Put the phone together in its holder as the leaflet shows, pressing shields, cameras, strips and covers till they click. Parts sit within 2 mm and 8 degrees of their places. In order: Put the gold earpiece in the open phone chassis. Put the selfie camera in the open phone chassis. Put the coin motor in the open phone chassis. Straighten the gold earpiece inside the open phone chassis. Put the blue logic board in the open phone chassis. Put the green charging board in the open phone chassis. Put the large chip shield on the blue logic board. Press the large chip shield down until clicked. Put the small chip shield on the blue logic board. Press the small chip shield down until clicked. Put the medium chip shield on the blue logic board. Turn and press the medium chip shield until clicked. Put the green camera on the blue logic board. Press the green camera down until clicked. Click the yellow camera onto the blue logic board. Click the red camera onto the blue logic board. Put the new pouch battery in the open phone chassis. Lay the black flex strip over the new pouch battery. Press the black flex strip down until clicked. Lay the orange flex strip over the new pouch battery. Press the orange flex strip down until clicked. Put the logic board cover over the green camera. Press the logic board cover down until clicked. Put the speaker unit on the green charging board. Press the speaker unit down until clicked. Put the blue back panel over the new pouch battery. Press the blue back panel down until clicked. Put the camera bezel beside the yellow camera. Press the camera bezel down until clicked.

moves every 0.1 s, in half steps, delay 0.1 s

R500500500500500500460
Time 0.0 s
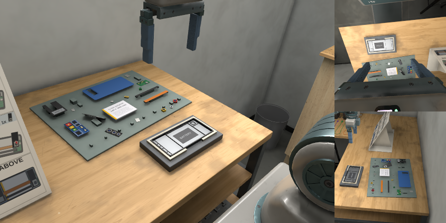C534 R507553382500600500426500433110e565466323

R493504508500500500460
R484512519500500500460
R469526540500498500460
R452540562500496500460
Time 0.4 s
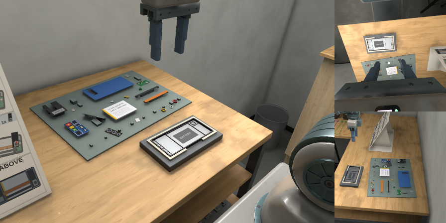C534 R503556386500600500426500432030e561466327

R436550580500494500482
R431556589500492500500
R430558591500492500500
R431558589500494500500
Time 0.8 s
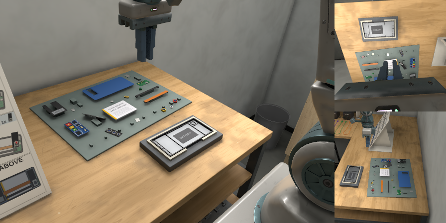C534 R489568404500600499430500429012e543473345

R438550577502494501500
R453538560
R471522536502498501500
R485510517
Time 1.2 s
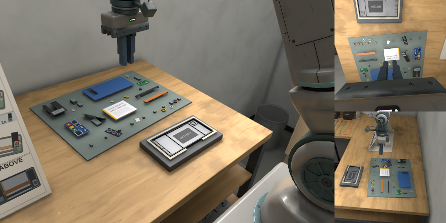C534 R479577417500600499432500427012e532481358

hold
hold
hold
hold
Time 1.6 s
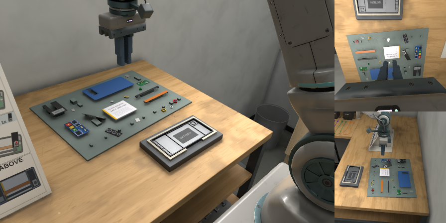C534 R478577418500600500432500427012e532482358

R499510509500506500510
R499522518500514500500
R499542530500530500500
R500554539500544500500
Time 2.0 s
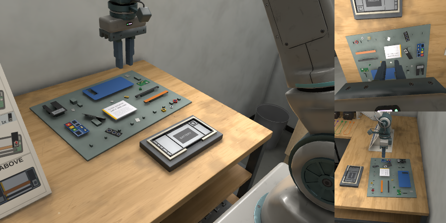C534 R478582421500600500424500435022e529484361

R498562546500554500500
R497566547502560501500
R497566547502562501500
R497564547502562501500
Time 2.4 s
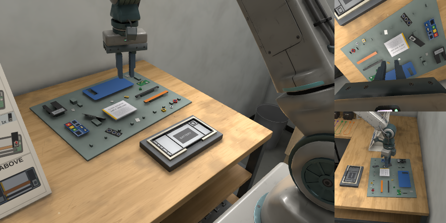C534 R477596431500600500404500473022e522494369

R497564547500560500500
R497562547500554500500
R498552538502542501500
R500538528502528501500
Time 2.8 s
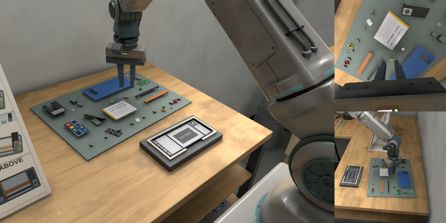C534 R477609441500600500401500512022e515505376

R501520514502514501500
R499508506500506500500
hold
hold
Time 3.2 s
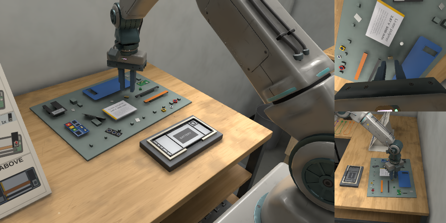C534 R476611443500600500402500520022e514508378

hold
R501510498
R501522498
R500526500
R500524500499498502500
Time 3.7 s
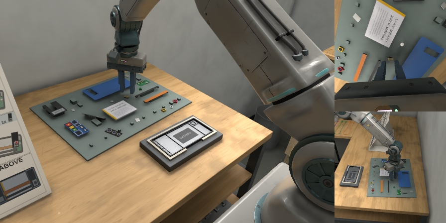C534 R476614443500600500402500519022e514509378

R500516500
hold
hold
R498498499500500500489
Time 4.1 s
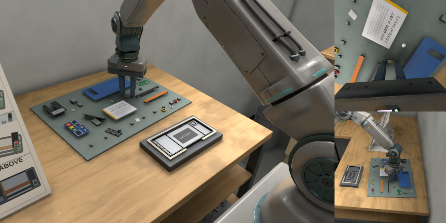C534 R476617443499600499402499519022e514510379

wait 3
R500500500500500500497
hold
hold
R500498500
R500494500
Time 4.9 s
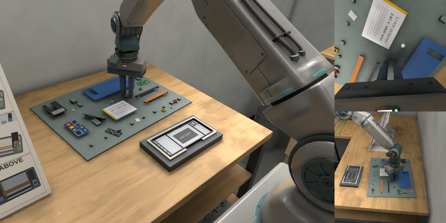C534 R476617443499600499402499519013e513510379

R501490498500502500500
R502484497
R509470485500506500500
R517458468500512500500
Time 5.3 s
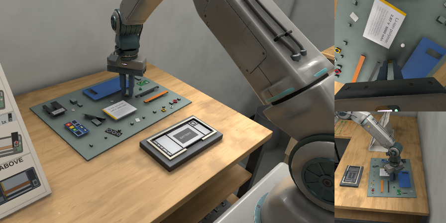C534 R477614442499600499402499520013e514507377

R530460441500518500500
R541474420500522500500
R548488403500528500500
R551496395500530500500
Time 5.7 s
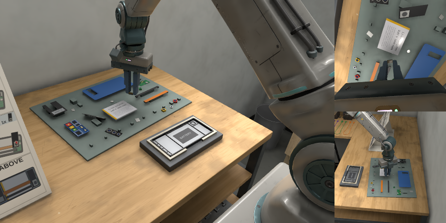C534 R484607428499600500406499534013e519493365

R554498393498532499500
R555500393498532499500
R555500393498532499500
R553500392498532499500
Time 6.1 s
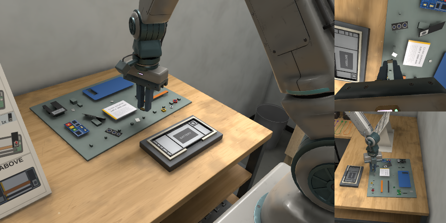C534 R495607405499600500416499555013e525482352

R551502395498530499500
R548504403500526500500
R539508423500518500500
R526510448498512499500
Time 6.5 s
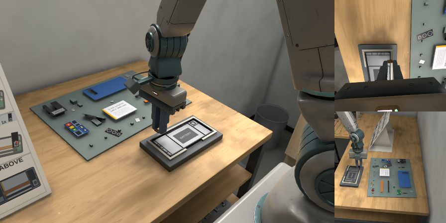C534 R506608384498600500430499571013e533475341

R513508475
R502504492
R501502498
hold
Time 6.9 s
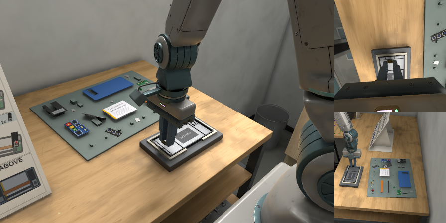C534 R509609379499600500432500574013e533475340

hold
hold
R503508495501502498500
R507518492501504498500
R504520493
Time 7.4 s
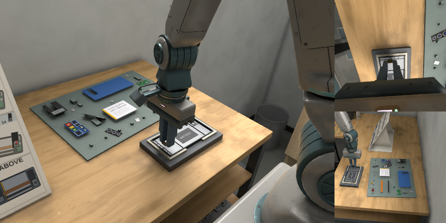C534 R509610378500600500433500574013e532475340

R499516497
R497508498
R497502501
R499500502
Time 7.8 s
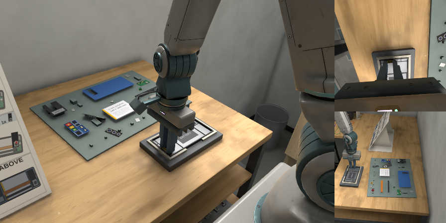C534 R509613378500600500434500575013e530477342

R500500500500500500506
R500500500
hold
R502496501
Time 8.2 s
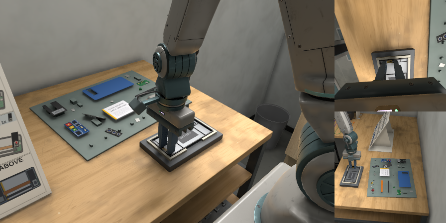C534 R509613378500600500434500575019e530477342

R502492501
R502488501
R500486500
hold
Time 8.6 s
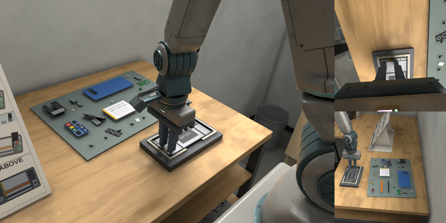C534 R509611378500600500434500575019e532475340

hold
hold
R501490510500506500497
R503482523500512500500
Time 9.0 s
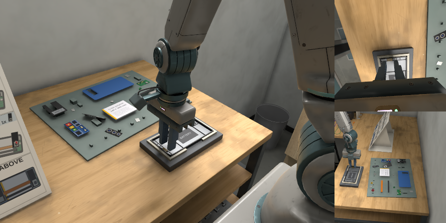C534 R509610378500600500434500575019e532475340

R507480551500524500500
R510484581500538500500
R511492602500552500500
R513496610500560500500
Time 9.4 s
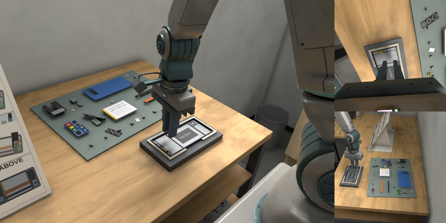C534 R511607391500600500452500588016e530477345

R513498615500562500500
R511500614500562500500
R512506609502558501500
R511512599502552501500
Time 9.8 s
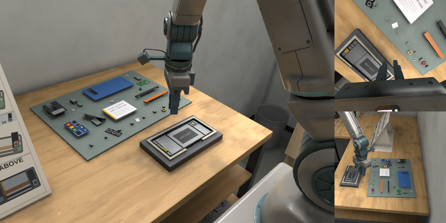C534 R513607415500600499497501600016e523486357

R510518573500538500500
R506524545500522500500
R502518520502510501500
hold
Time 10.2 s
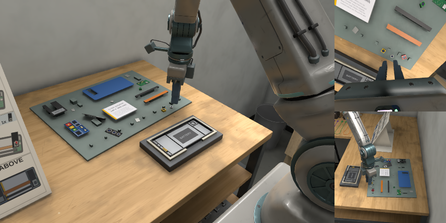C534 R515611429499600499521501598016e519493365

hold
R498500499500500500500
R500500500
hold
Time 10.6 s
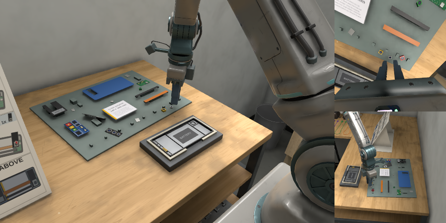C534 R515611430499600500522501598016e519493365

hold
hold
R501512498
R503522499501502498500
R503526499
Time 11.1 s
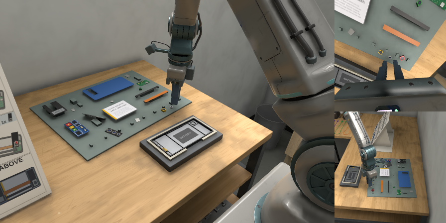C534 R515613429499600500522501598016e518494366

R500524500500502500500
R500516500
hold
R500500500
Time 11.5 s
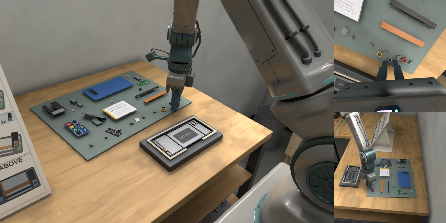C534 R515617429499600500523500597016e518496367

R500498500502500501484
R500500500
R500500500500500500500
hold
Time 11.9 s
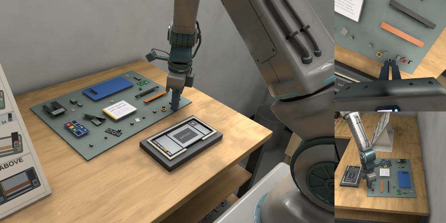C534 R515617429499600501523500597007e518495367

hold
hold
R500496500
R500490500
R499478497500494500500
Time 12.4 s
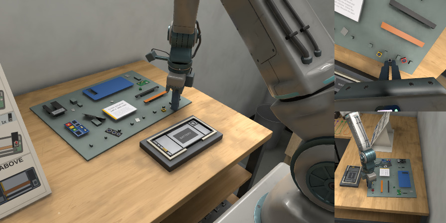C534 R515616429499600500523500597007e518495367

R499468490500488500500
R496462472500480500500
R492464451500470500500
R486472426500456500500
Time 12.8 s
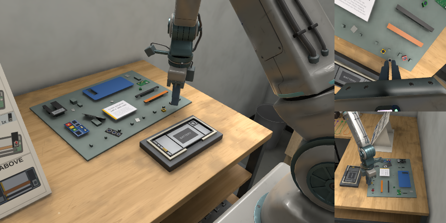C534 R515609425499600500512500599007e521489360

R481484407498446499500
R478494396498438499500
R478500392500434500500
R478504389500436500500
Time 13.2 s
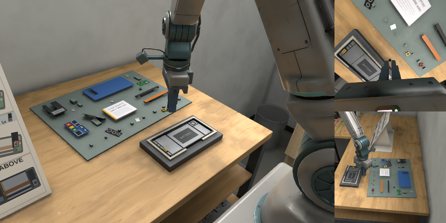C534 R510606405499600500470500595007e528480348

R477506393500440500500
R482514417498454499500
R489520444498472499500
R495518474498486499500
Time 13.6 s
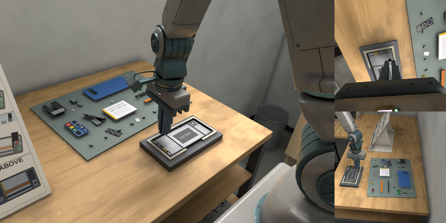C534 R506609385500600500436500577007e530477342

hold
R500502500
hold
hold
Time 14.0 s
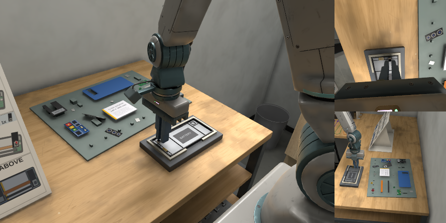C534 R506610383500600500433500574007e529477342

hold
R502502501
R500506500502500501500
R498510499
R497512498
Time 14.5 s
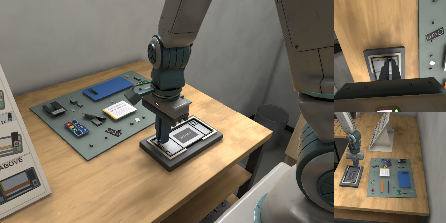C534 R506612383499600500433499574007e529477343

R499508497
hold
R501500498
R500502500500500500510
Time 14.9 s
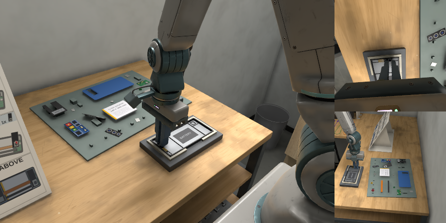C534 R506613382499600500433499574007e528478343

R500502500500500500506
R500500500
R500496500
R502492501
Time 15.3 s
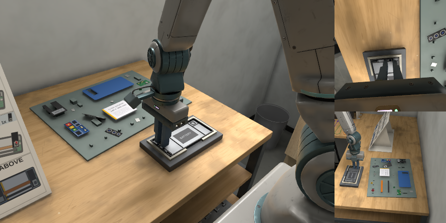C534 R506613382499600500433499574013e528478343

R502490501
R500488500
R500492500
hold
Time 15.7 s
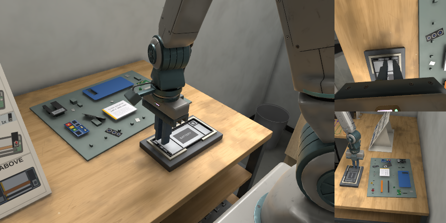C534 R506610382499600500433499574013e529477342

hold
hold
R495490509500496500505
R487482518500490500500
R469480540500482500500
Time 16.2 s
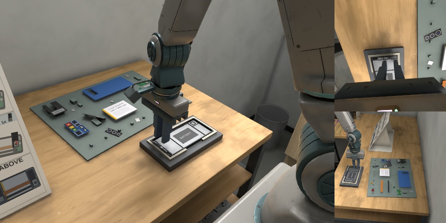C534 R505609384499600500431499572018e530477342

R450484564500472500500
R436492580498464499500
R429498588500458500500
R429500593500454500500
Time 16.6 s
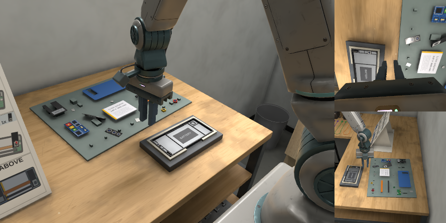C534 R492606400500600500415500552018e523482350

R429500593500452500500
R429500593499450502500
R428500590501452503500
R433506586502458501500
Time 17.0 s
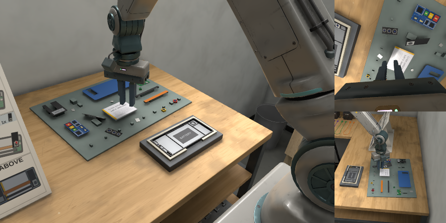C534 R476606420499600499402500519018e516494363

R438512577502464501500
R454520558502474501500
R474524536502484501500
R487518513500492500500
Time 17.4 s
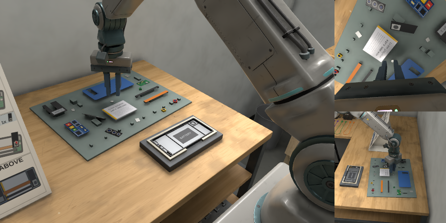C534 R466610432500600499400500498018e511505373

R495508504
hold
hold
R500510500
R500522500
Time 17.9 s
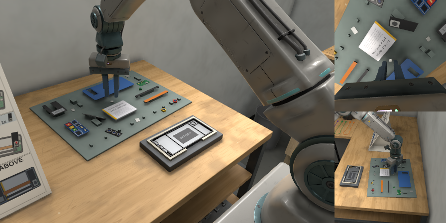C534 R466612433500600499400500497018e511507373

R500528500
R500524500
R500514500
hold
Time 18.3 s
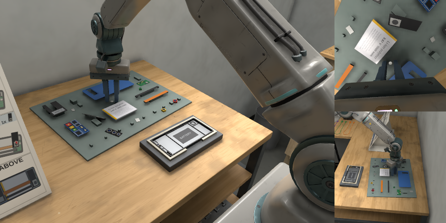C534 R466617433500600499400500497018e510509375

hold
R500500500499500502491
hold
hold
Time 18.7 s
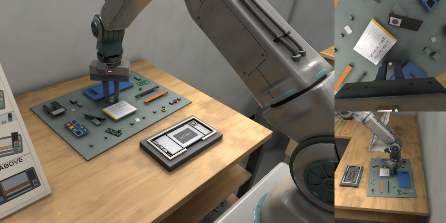C534 R466617433499600499400499497009e510509375

R499498497500500500497
hold
R500500500
hold
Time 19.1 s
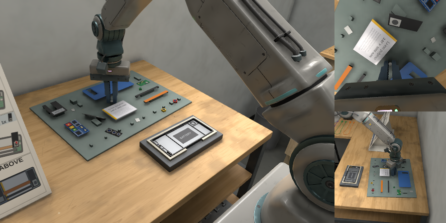C534 R465617433499600499400499497008e510509375

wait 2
R500498500
R500494500
R503486499500498500500
R509478496500494500500
R529468487500488500500
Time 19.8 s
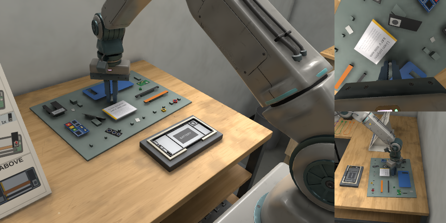C534 R466615433499600499400499496008e511507374

R551464477500482500500
R582472465500476500500
R604486455500468500500
R612494448500462500500
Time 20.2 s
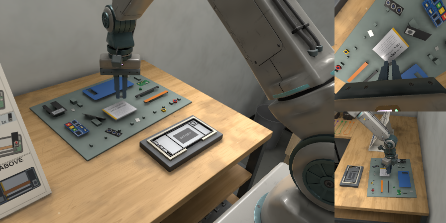C534 R479609427499600499402499481008e522494370

R615498447500460500500
R615500447498460499500
R615500447498460499500
R612502448500464500500
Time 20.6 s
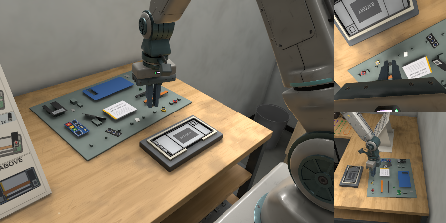C534 R504609416499600499412499453008e537483365

R606504451500468500500
R586506461498474499500
R560510473498482499500
R532508486
